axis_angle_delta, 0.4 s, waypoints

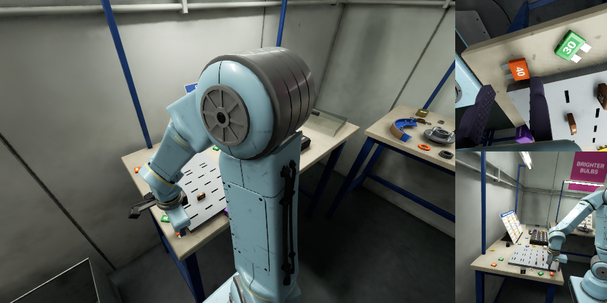R 362 46 44, 1 0 -100, 100 -6 1, 43. Base. Head -38 38. Camera 7 131 562, 61 -49 -62, -62 -78 0

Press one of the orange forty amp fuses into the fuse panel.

position: 0.0 0.1 -0.2; rotation: -0.01 1.00 -0.10 0.2
base: 0.0 0.0 0.0
